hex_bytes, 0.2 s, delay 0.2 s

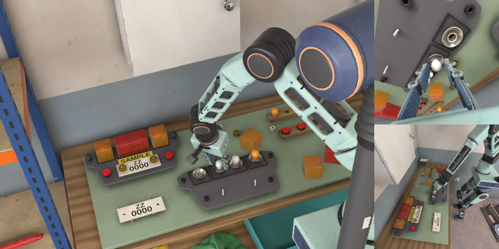R 12 1105 1115, 15 93 34, -89 -3 46, 37. Base. Camera 1187, -5 64 76, 100 8 0

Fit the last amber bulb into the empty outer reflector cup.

7CB80577C800800800BB2800800800
